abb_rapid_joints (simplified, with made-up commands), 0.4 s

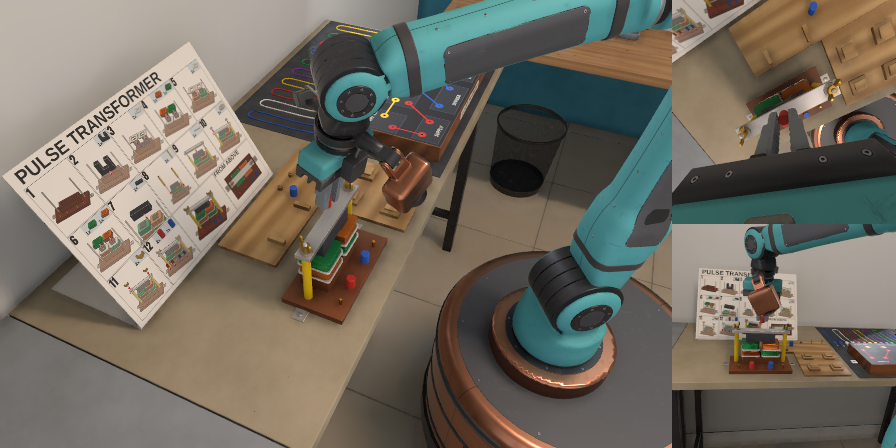R joints -5 -13 116 -9 70 -128, 543 9 159, 12 -14 -98, -70 -71 1, 14. Camera 575 638 726, -5 -71 -70, -100 8 0
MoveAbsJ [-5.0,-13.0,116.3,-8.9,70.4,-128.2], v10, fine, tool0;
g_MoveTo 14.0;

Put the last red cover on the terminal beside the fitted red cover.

MoveAbsJ [-15.5,-12.0,119.5,-9.6,67.8,-117.0], v300, fine, tool0;
g_MoveTo 0.0;
